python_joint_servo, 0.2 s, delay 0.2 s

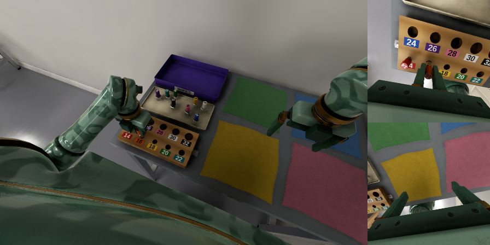R joints 115 40 -122 118 -108 79 -129, 412 -181 182, 0 0 -100, -1 -100 0, 110. L joints 2 32 -9 132 142 162 138, 307 281 69, -1 0 -100, 0 -100 0, 17. Torso joints 357. Base. Camera 122 27 578, 48 20 -86, 39 -92 0
right.servo_j([2.004, 0.701, -2.128, 2.051, -1.887, 1.372, -2.258])
right.gripper.move(0.110)
left.servo_j([0.041, 0.553, -0.162, 2.302, 2.482, 2.830, 2.413])
left.gripper.move(0.017)
torso.move(0.357)
base.move(0.000, 0.000, 0.000)

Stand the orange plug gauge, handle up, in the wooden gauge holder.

left.servo_j([0.033, 0.544, -0.159, 2.300, 2.478, 2.821, 2.412])
left.gripper.move(0.015)
